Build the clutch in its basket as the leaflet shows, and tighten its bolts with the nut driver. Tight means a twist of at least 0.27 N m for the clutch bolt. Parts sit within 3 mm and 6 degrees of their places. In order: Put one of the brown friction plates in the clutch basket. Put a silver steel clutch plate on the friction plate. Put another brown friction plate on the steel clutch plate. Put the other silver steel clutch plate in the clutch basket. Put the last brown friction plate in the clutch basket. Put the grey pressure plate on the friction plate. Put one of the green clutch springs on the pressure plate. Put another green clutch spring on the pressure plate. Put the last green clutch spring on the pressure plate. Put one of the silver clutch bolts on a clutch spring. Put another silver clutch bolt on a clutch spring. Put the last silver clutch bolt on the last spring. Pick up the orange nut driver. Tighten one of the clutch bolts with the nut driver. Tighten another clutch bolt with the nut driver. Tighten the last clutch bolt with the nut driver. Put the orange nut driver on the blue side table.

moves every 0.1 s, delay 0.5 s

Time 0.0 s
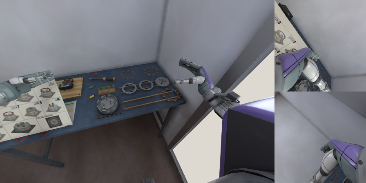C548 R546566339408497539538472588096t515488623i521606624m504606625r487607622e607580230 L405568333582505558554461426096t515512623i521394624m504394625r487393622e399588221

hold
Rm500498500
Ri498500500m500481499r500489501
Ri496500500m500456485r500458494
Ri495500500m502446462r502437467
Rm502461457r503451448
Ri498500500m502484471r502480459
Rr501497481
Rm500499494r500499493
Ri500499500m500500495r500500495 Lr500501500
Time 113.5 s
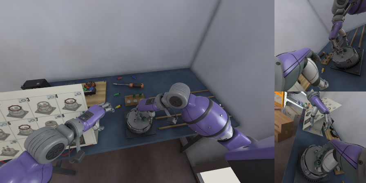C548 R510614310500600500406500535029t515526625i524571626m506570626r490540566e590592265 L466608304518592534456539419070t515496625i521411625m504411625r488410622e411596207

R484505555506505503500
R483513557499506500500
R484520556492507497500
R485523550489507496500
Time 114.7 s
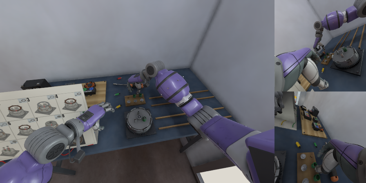C548 R496620358500600500413500550028t515526625i524569626m506569626r490540566e562588290 L466608304518592534456539419070t515496625i521411625m504411625r488410622e411596207

hold
hold
hold
R500506500
R500511499500500499500
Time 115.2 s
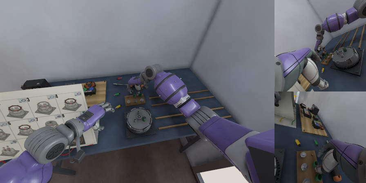C548 R496623358499600500414499550028t515526625i524569626m506569626r490540566e561588290 L466608304518592534456539419070t515496625i521411625m504411625r488410622e411596207

R499514499
R499512500
hold
R500503500
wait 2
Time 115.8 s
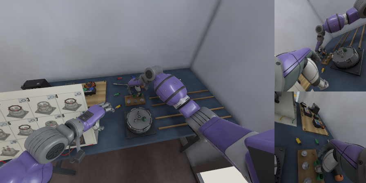C548 R496626358500600500414500550028t515526625i524569626m506569626r490540566e561589289 L466608304518592534456539419070t515496625i521411625m504411625r488410622e411596207

Rt500506500i500493500m500494500
hold
Rt500506500i500492499m500494500
Rt500505500i500492499m500494500
Rt500505500i500493500m500494500
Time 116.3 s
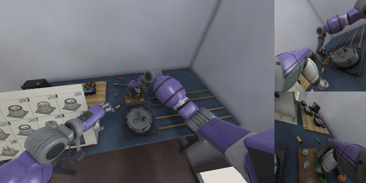C548 R496628358500600500414500550028t515526625i524569626m506569626r490540566e560590289 L466608304518592534456539419070t515496625i521411625m504411625r488410622e411596207

Rt500502499i500499499m500499499
Rt501507497i499499498m500498498r500500499
Rt502512496i499497498m500497498r500500497
Rt501510497
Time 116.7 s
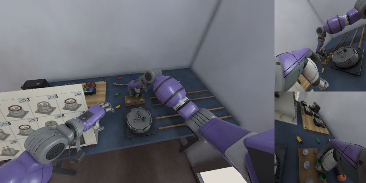C548 R496628358500600500414500550014t515532625i524560626m506562626r490540566e560590289 L466608304518592534456539419070t515496625i521411625m504411625r488410622e411596207

Ri499495499m499495498r500500497
Rt501508498r500500497
hold
Rr500500497
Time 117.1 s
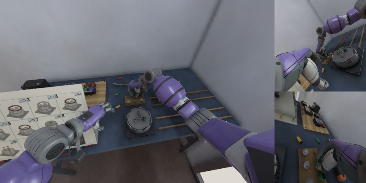C548 R496628358500600500414500550012t515533624i524560625m507561625r490541565e560590289 L466608304518592534456539419070t515496625i521411625m504411625r488410622e411596207

R500497500
R500494500r500501497
R500491500
R500490499
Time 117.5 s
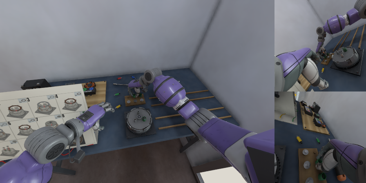C548 R496628358500600500414500550012t515533624i524559625m506561625r490541561e560590289 L466608304518592534456539419070t515496625i521411625m504411625r488410622e411596207

R501486496r500501499
R501481492
R502476487
R503474483
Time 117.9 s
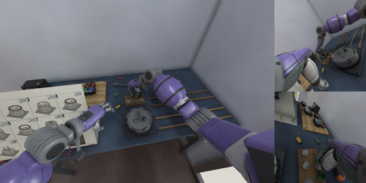C548 R496626358500600500414500550012t515533624i524559625m506560625r490541557e561589289 L466608304518592534456539419070t515496625i521411625m504411625r488410622e411596207

R504476477499499500500
R505481470499497500500
R507488464500495500500
R507494459500493500500
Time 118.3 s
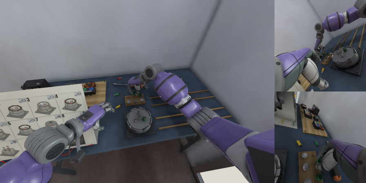C548 R496619355500600500414500550012t515533624i524559625m506560625r490542557e563588289 L466608304518592534456539419070t515496625i521411625m504411625r488410622e411596207

R507499457499492500500
R507501457499492500500e518508479
R507502461499493500500
R505501469499495500500
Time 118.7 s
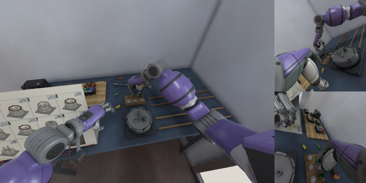C548 R498610343500600501412500547012t515533624i524559625m506560625r490542557e569590286 L466608304519592534456539419070t515496625i521411625m504411625r488410622e411596207

R504501480500497500500t500508498m500496499r499501499
R502501491
hold
hold
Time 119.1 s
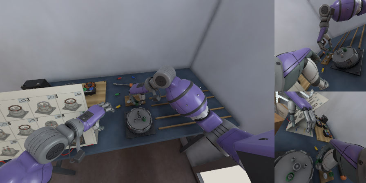C548 R501610325500600500407500537012t515533624i524559625m506560625r490542557e577592277 L466608304519592534456539419070t515496625i521411625m504411625r488410622e411596207

hold
hold
hold
hold
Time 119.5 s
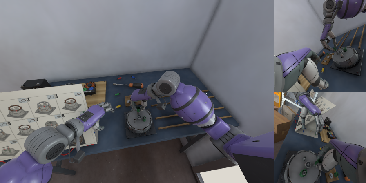C548 R502610320500600501406500535012t514533624i524559625m506560626r489543556e580593274 L466608304518592534456539419070t515496625i521411625m504411625r488410622e411596207

R500505499
R500509498
R500512498
R500511499
R500512500
R500511500
hold
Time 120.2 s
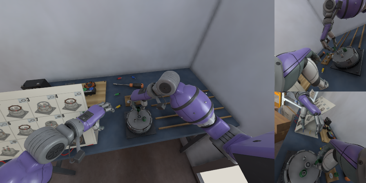C548 R502612320500600500406500535012t514533624i524559625m506560626r489543556e580593274 L466608304518592534456539419070t515496625i521411625m504411625r488410622e411596207

R500502500
hold
hold
Rt500504499i499498499m500498499
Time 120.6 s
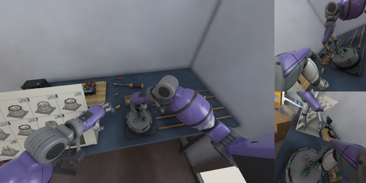C548 R502616320500600500406500535012t514533624i524559625m506560626r489543556e580594271 L466608304518592534456539419070t515496625i521411625m504411625r488410622e411596207

Rt500501500i500499500m500499500
Rt500499500i500501500m500501500
Rt500499500i500502500m500502500
Rt500498500i500503500m500503500
Rt500497500i500503500m500503500
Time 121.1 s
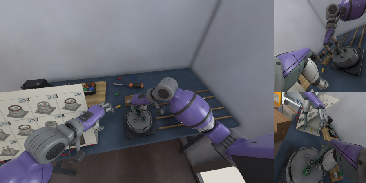C548 R502617320500600500406500535012t514533624i524559625m506561626r489543556e580594271 L466608304518592534456539419070t515496625i521411625m504411625r488410622e411596207

Rt501496500i500505500m500504500r500498504
Rr501497506
Ri500503500r501497507
Rr500499506
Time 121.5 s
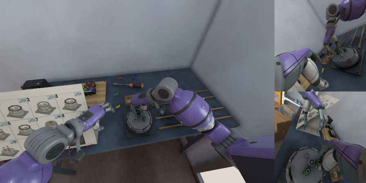C548 R502617320500600500406500535016t514531625i524561625m506562626r489543556e580594271 L466608304518592534456539419070t515496625i521411625m504411625r488410622e411596207

Rr500500504
hold
Rr500500501
hold
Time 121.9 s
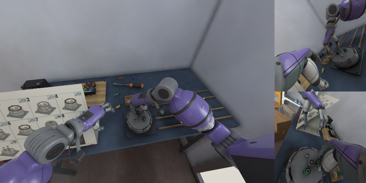C548 R502617320500600500406500535024t515527625i524566625m506566626r490541560e580594271 L466608304518592534456539419070t515496625i521411625m504411625r488410622e411596207

hold
R500488500t500498500i500502500m500502500
R500476503500500501500
R502471514504501502500t500499500i500501500
R504477527508502503500
R506487542512503505500m500500499
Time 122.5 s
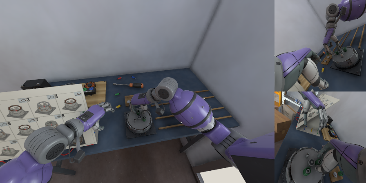C548 R502617320500600500406500535025t515527625i524567626m506567626r490540566e580594271 L466608304518592534456539419070t515496625i521411625m504411625r488410622e411596207

R506497553512504506500e496499506
R507510560504506502500e485497516
R505520559493509498500
R504526552488509496500
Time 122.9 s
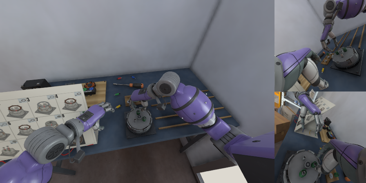C548 R503609324498600504407497536028t515525625i524568626m506569626r490540566e580592276 L466608304518592534456539419070t515496625i521411625m504411625r488410622e411596207

R503528539489507496500
R502528524494505497500
R500524510498502499500
R500515503
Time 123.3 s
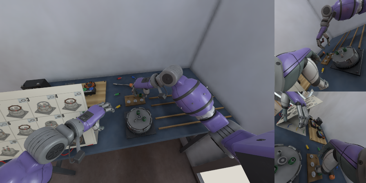C548 R505609346495599513410490542028t515525625i524568626m506568625r490540566e575590283 L466608304518592534456539419070t515496625i521411625m504411625r488410622e411596207

R500507501
R500501500
hold
hold
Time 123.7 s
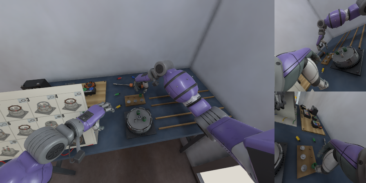C548 R506620359500600500414499550028t515525625i524568626m506568625r490540566e567587289 L466608304518592534456539419070t515496625i521411625m504411625r488410622e411596207

hold
R499506499499501499500
R498512499
R498514499
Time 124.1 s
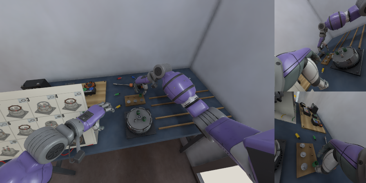C548 R506623360499600500413499550028t515525625i524568626m506568625r490540566e567588289 L466608304518592534456539419070t515496625i521411625m504411625r488410622e411596207

R499512500
R499507500
hold
R500500500
hold
